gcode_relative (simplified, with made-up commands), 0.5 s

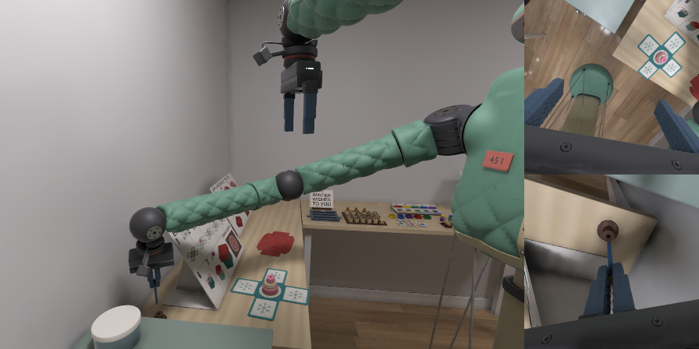R 987 -305 994, 5 -26 -97, 98 19 0, 5. L 633 -110 1444, 0 0 -100, 0 -100 0, 110. Base. Camera 824 419 1457, -21 -96 -20, -98 21 0

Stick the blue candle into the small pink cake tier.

T1 G91 G1 X-100.9 Y1.6 Z21.8 A0.2 B-0.1 C0.2 S5.0
T2 G91 G1 X-0.8 Y-0.7 Z0.3
